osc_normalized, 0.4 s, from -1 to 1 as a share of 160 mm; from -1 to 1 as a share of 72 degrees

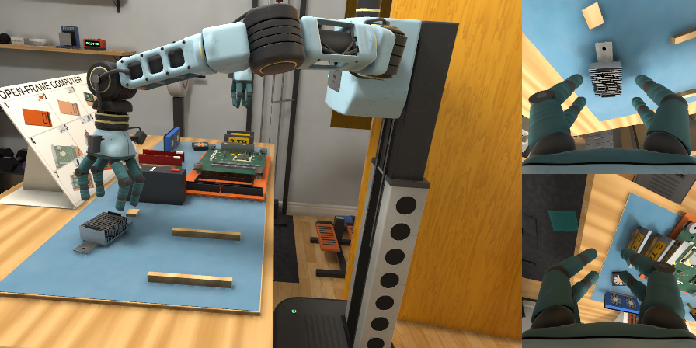R 399 -321 169, 0 1 -100, -34 94 1, 30, tips 19 -23 131, 19 23 131, -19 23 131, -19 -23 131. L 590 396 90, 5 15 -99, -93 37 1, 70, tips 19 43 131, 19 -43 131, -19 -43 131, -19 43 131. Base. Camera 289 1030 396, 1 -94 -35, -100 -4 6

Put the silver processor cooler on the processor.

[0.000, 0.000, 0.000, 0.000, 0.000, 0.000, 0.46, 0.000, 0.000, 0.000, 0.000, 0.000, 0.000, 0.000, 0.000, 0.000, 0.000, 0.000, 0.000, 0.021, 0.040, -0.060, -0.003, -0.005, 0.030, -0.25, 0.000, 0.000, 0.000, 0.000, 0.000, 0.000, 0.000, 0.000, 0.000, 0.000, 0.000, 0.000, 0.000, 0.000, 0.000]
